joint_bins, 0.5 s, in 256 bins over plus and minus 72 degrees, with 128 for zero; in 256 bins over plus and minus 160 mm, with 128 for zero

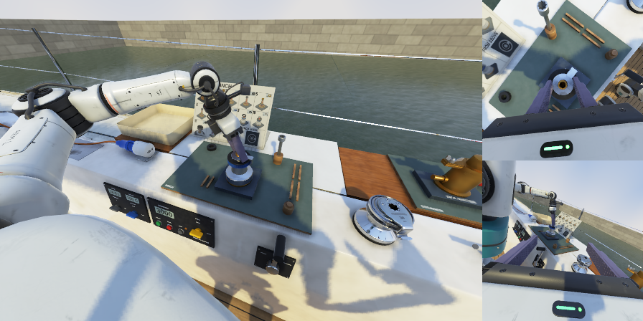R joints -33 30 69 129 -40 88 -64, 258 -301 275, 49 87 -7, 86 -46 21, 128. L joints 96 65 -87 106 -89 78 11, 508 291 154, 29 -17 -94, -50 -87 0, 54. Torso joints 306. Base. Head 33 40. Camera 141 46 494, 64 41 -65, 54 -84 0

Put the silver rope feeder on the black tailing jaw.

128 128 128 128 128 128 128 255 128 128 128 128 128 128 128 135 128 128 128 128 128 128
